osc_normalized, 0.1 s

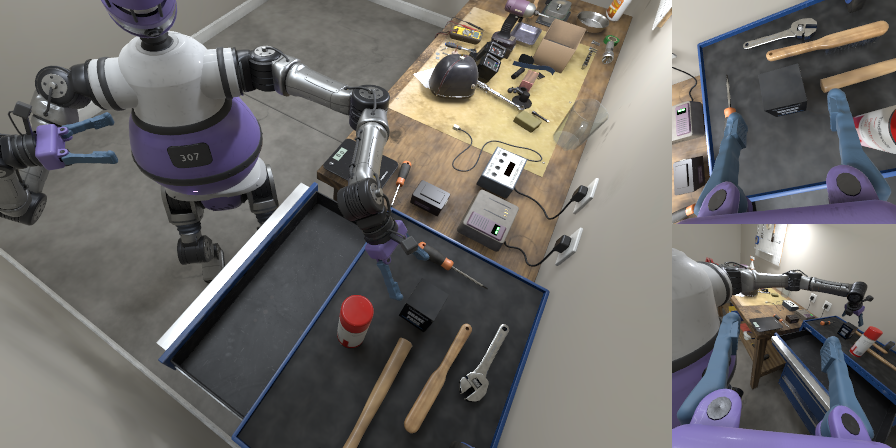R 327 -97 1246, -15 99 -7, 99 15 -1, 100. L 694 480 1107, 51 46 -73, 67 -74 0, 100. Camera 967 232 1816, -51 15 -85, 21 98 4

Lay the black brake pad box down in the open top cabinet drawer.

[0.000, 0.000, 0.000, 0.000, 0.000, 0.000, -1.00, 0.030, 0.029, -0.058, 0.000, 0.000, 0.000, -1.00]
